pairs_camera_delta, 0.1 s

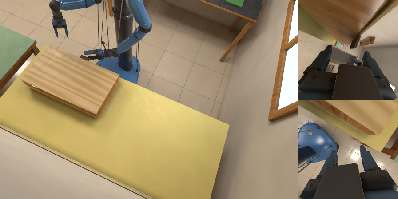R -692 -512 1491, -12 66 74, -94 17 -31, 61. L -491 -354 1505, -99 11 -2, 0 -19 -98, 84. Base. Camera 1403, 9 -38 -92

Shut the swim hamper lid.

R: position x=+0 y=+0 z=+0 grip=+33 | L: position x=+3 y=-7 z=+3 rotation rx=+0.0 ry=-0.1 rz=+0.1 grip=+10 | base forward=+0 left=+0 turn_left=+0.0
